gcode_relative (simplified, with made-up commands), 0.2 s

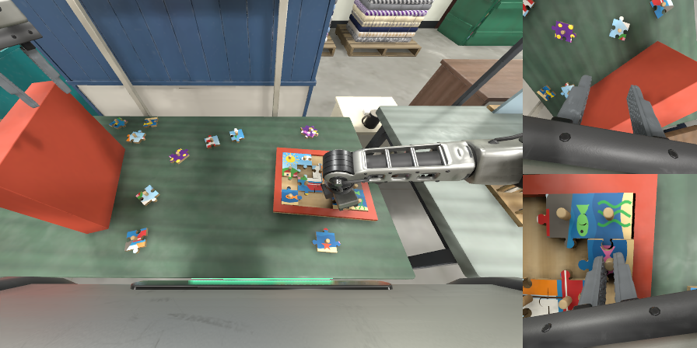R 341 -249 37, 6 -41 -91, -99 -15 0, 11. L 411 399 347, 0 0 -100, -82 57 1, 44. Base. Head 0 57. Camera 109 1 533, 55 0 -84, 0 -100 0

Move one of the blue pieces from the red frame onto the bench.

T1 G91 G1 X0.0 Y0.0 Z0.0 A0.2 B-0.1 C0.0 S0.2
